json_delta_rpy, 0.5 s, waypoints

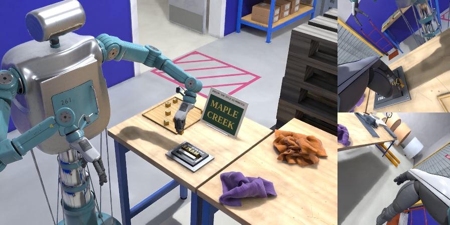R 449 -164 279, 0 0 -100, 100 0 0, 96, tips 15 -12 123, 21 106 124, 4 106 125. L 307 435 94, 0 1 -100, -28 96 1, 9, tips 15 -29 124, 15 -63 125, 7 -45 63. Base. Camera 1453 -781 1274, -60 59 -54, 71 71 -1

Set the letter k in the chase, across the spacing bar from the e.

{"right": {"position": {"x": -0.2, "y": -0.1, "z": 0.0}, "rotation": {"roll": 0.1, "pitch": 0.0, "yaw": 0.0}}, "left": {"position": {"x": 55.4, "y": -67.1, "z": -22.2}, "rotation": {"roll": -0.3, "pitch": -0.1, "yaw": -15.7}, "grip": 0.00, "thumb": {"thumb_x": 0.5, "thumb_y": -9.9, "thumb_z": -3.2}, "index": {"index_x": 1.4, "index_y": 9.8, "index_z": -2.9}, "middle": {"middle_x": 0.0, "middle_y": 0.0, "middle_z": -0.1}}}
